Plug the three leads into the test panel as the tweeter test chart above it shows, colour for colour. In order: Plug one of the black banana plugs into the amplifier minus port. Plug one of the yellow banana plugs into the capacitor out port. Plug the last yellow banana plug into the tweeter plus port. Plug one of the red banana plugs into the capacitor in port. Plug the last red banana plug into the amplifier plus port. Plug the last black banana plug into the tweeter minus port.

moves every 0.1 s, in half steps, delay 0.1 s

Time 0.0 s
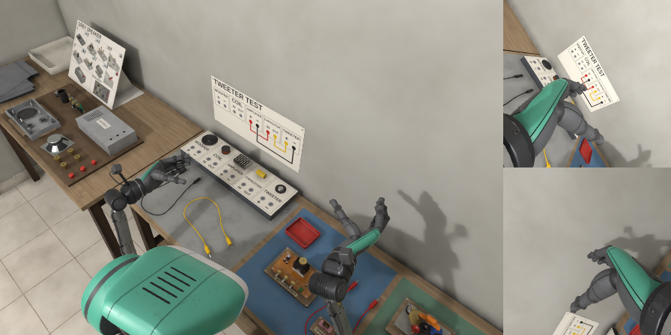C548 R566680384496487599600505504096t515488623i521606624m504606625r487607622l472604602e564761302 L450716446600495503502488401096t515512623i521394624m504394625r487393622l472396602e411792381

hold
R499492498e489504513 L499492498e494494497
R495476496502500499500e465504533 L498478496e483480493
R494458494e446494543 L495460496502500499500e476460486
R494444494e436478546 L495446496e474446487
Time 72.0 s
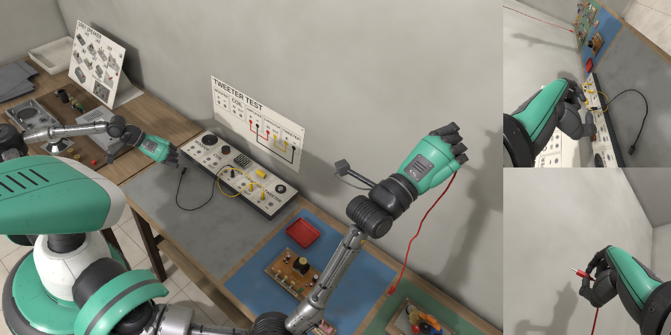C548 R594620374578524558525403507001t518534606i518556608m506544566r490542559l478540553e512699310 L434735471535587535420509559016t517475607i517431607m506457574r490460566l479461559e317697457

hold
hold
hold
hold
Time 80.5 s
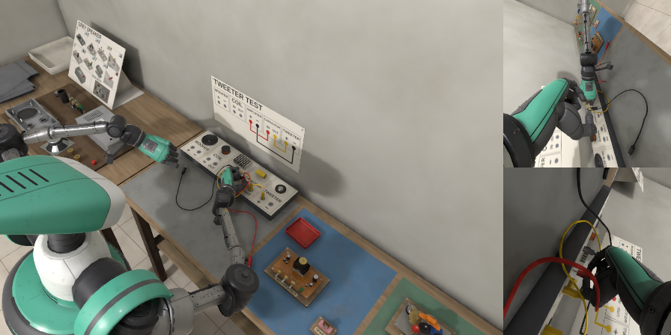C548 R498768484575533558439501579001t517534607i518556608m507544566r490542559l478541553e492733357 L434735471535587535420509559016t517475607i517431607m506457574r490460566l479461559e317697457

R499512498t503521488i505480486m500501498r500501498l500501498
R499512498501500502500t503523485i505478483m500500498r500501498
R497514499t504525483i506476480
R496516498t505527480i507474477
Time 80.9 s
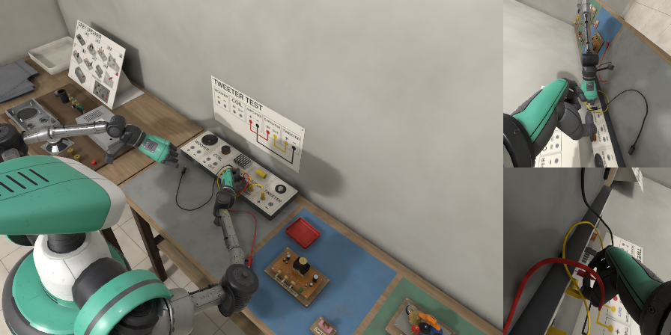C548 R498769484575533558439500579001t517535606i518556609m507545564r490543557l478542551e492734356 L434735471535587535420509559016t517475607i517431607m506457574r490460566l479461559e317697457

R499518498t505527481
R499520498i507473477
R497516499
hold
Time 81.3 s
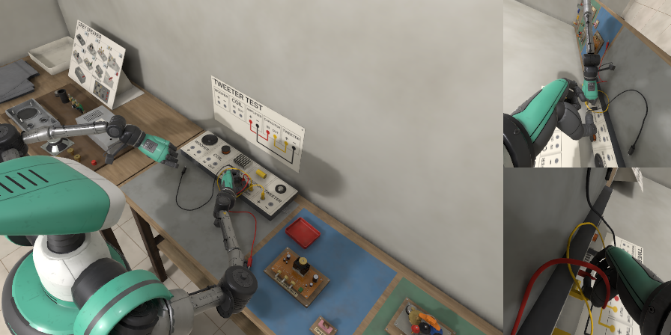C548 R498771484575532558439500579000t516536606i518557610m507545563r490543556l478542551e491735356 L434735471535587535420509559016t517475607i517431607m506457574r490460566l479461559e317697457

hold
hold
R498506501
R500500500
R500498500
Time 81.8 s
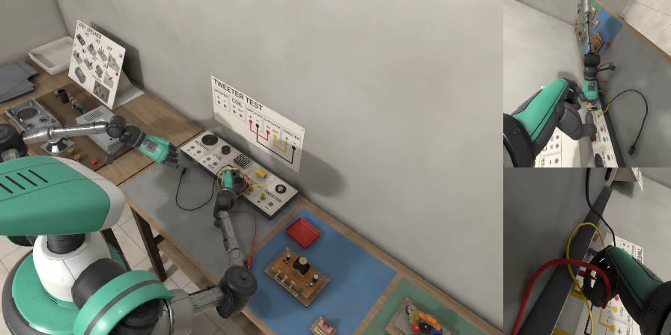C548 R498771484575533558439500579000t516536606i518557610m507545563r490543556l478542551e491735356 L434735471535587535420509559016t517475607i517431607m506457574r490460566l479461559e317697457

R500496500
hold
Rt505525482i507473478m500501499
Rt504522486i506476482m500501498r500501498l500500499
Rt504518489i505479485l500501498
Rt503515491i504482488 L495496503500498500500
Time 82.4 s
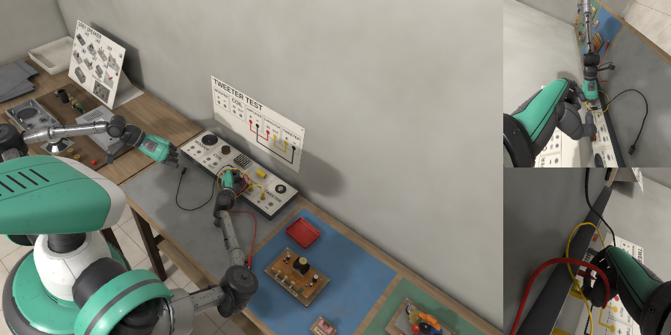C548 R498770484575533558439500579000t517536606i518557610m507546562r490544555l478542551e492735356 L434735471535587535420509559016t517475607i517431607m506457574r490460566l479461559e317697457

Rt502510494i503489491m500499502r500499501l501499501 L471480524500488500500
Rt501499498i501502496m500497507r500498503l501497504 L442464546500478500500
R498498497t500491501i499511498m500498511r500497507l501497507 L425470560500472500500
R494500494t499489502i496511498r500498506 L426488559500474500500
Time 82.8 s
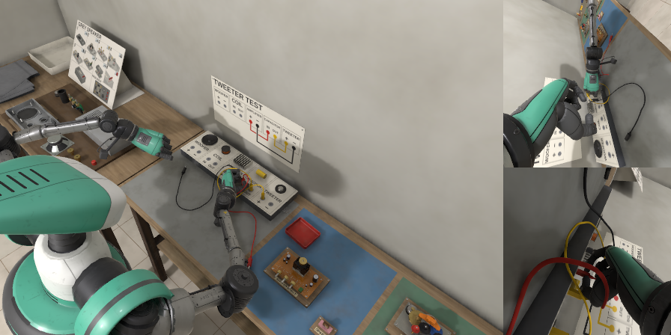C548 R498770484575533558439500579001t518535606i521559609m507543566r490542557l478540552e492734356 L426731477532587539414509551016t517475607i517431607m506457574r490460566l479461559e312696453

R490496492t499489503i497510500m500500506 L452498539500482500500
R485494488t499496500i498504500m500501503r500500502l500500502 L481500515
R479488483r500500502
R475478481i500499500r500500502l500500502 L502500499
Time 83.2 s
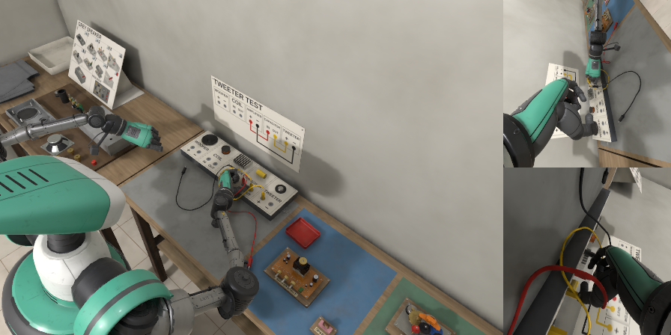C548 R495769482575533558439500579017t517525608i517569608m507543574r490541562l478539557e492735355 L418730484528587541409509542016t517475607i517431607m506457574r490460566l479461559e306694447

R475462481t500500499r500500502
R478448481r500500502l501500502
R476442482r500500502
R479444483498500501500
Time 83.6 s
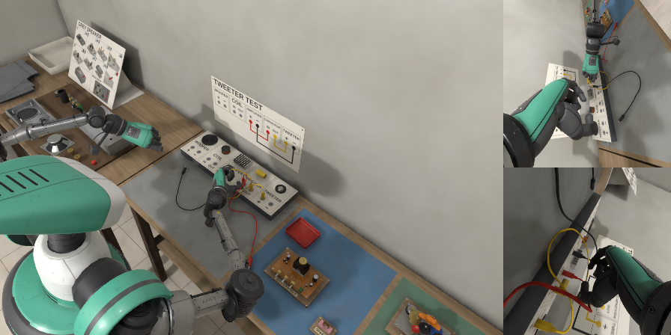C548 R491761478575533558439500579016t517525606i517568608m507544574r490541565l478539559e496732352 L418730484528587542409509542016t517475607i517431607m506457574r490460566l479461559e306694447

R489454483488496508500
R502464484477490516500e536426500
R510470479471488517500e538410496
R513474469469488518500
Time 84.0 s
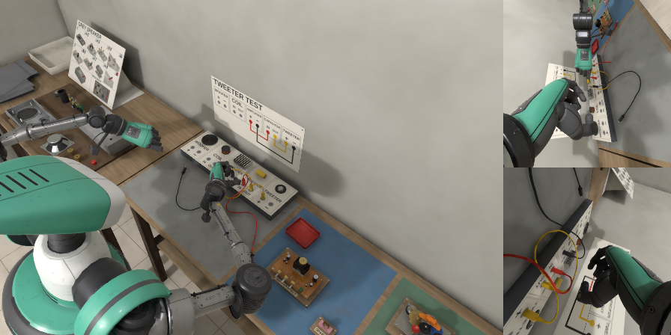C548 R489753475570543557435504576016t517525606i517568608m507544574r490541566l479539559e501724351 L418730484528587542409509542016t517475607i517431607m506457574r490460566l479461559e306694447

R516478458467488519500
R517480450468486521500
R520482443468486521500
R523486437468488521500
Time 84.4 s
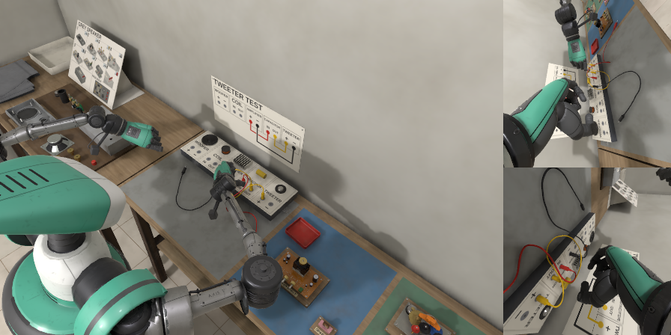C548 R491749466558563552427511568016t517525606i517568608m507544574r490541566l479539560e507707347 L418730484528587542409509542016t517475607i517431607m506457574r490460566l479461559e306694447

R524490431467488519500
R523494427466488521500
R525496423467488522500
R526500420468488521500
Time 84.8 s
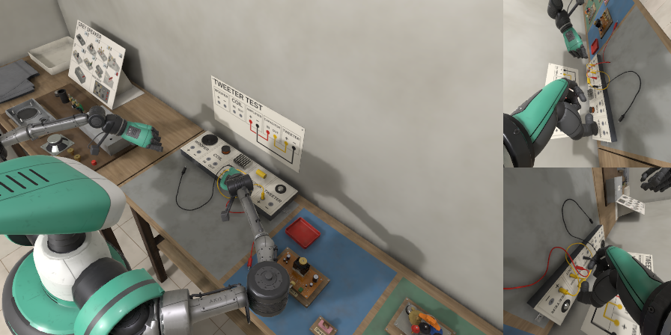C548 R495748451544580540420515559016t517525606i517568608m507544574r490541566l479539560e510699339 L418730484528587542410509542016t517475607i517431607m506457574r490460566l479461559e306694447

R528506419467488519500
R528510419467486519500
R526514420467486519500e503500476
R527518422467488519500
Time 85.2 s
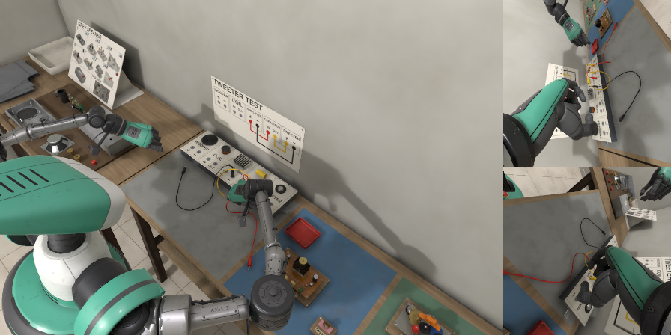C548 R500749434529592525413515547016t517525606i517568608m507544574r490541566l479539560e512699331 L418730484528587542409509542016t517475607i517431607m506457574r490460566l479461559e306694447

R527522425467488519500
R526528427466488521500
R523532434467488519500
R522538440466488518500
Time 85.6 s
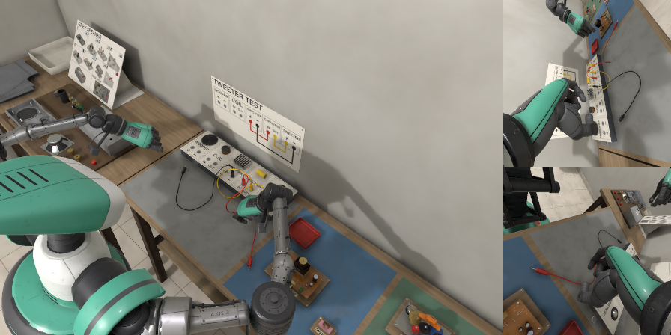C548 R504753420516598508408512538016t517525606i517568608m507544574r490541566l479539560e512700328 L418730484528587542409509542016t517475607i517431607m506457574r490460566l479461559e306694447

R519544446466488518500
R515546454467486519500
R513552465467486519500e489520545
R509556474468488517500e486522558
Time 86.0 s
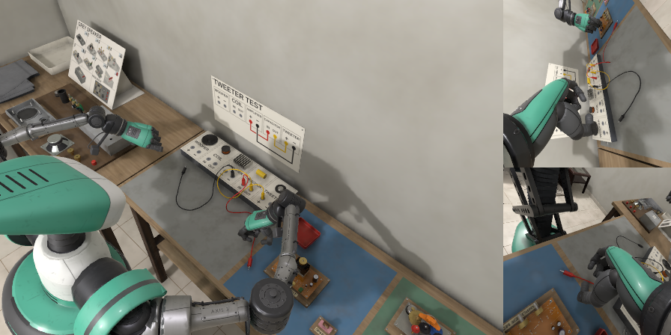C548 R507763407502599485403506525016t517525606i517568608m507544574r490541566l479539560e512704332 L418730484528587542409509542016t517475607i517431607m506457574r490460566l479461559e306694447

R507552486471490514500e481524561
R503542493479492512500
R501524497488494508500
hold
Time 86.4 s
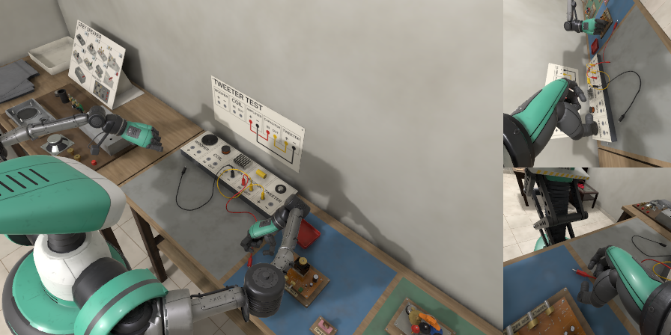C548 R508773404493594467402499518016t517525606i517568608m507544574r490541566l479539560e508709343 L418730484527587542409509542016t517475607i517431607m506457574r490460566l479461559e306694447

R502498499499500498500
R500498500
hold
R498504501
